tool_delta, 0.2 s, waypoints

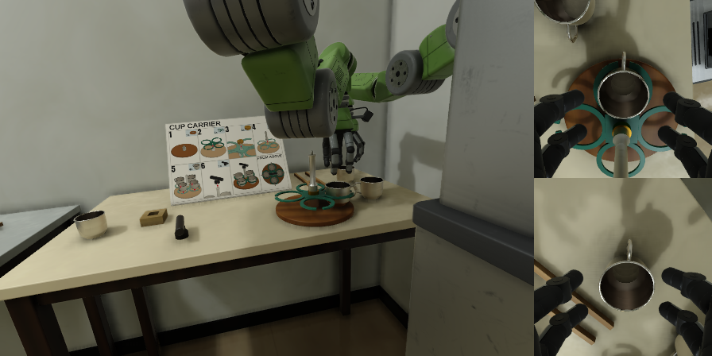R 276 187 914, 0 100 0, 85 0 -53, 72, tips 18 -44 147, 18 44 147, -18 43 147, -18 -43 147. L 178 154 657, 0 100 0, -3 0 -100, 72, tips 19 44 146, 18 -44 146, -18 -43 146, -18 43 147. Base. Camera 1080, -2 26 97, 100 8 0

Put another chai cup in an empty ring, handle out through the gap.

R491504519500500510501t500500500i500500500m500500500r500500500 L500501500500500500501t500500500i500500500m500500500r500500500 B500500500
